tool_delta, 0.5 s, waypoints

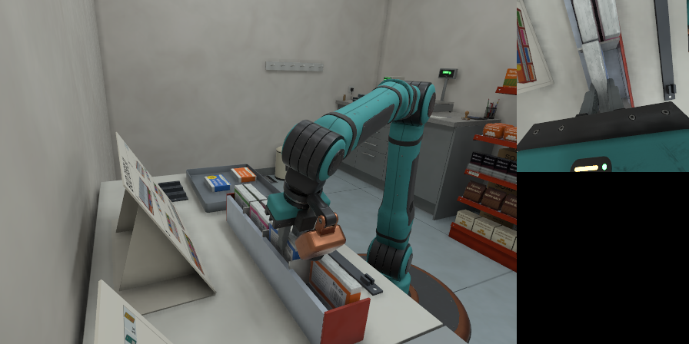R 73 345 565, -10 95 29, 92 -2 38, 17. Base. Camera 455, 1 33 94, 100 -3 0

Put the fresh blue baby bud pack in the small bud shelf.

R498500508500500500515 B500501500
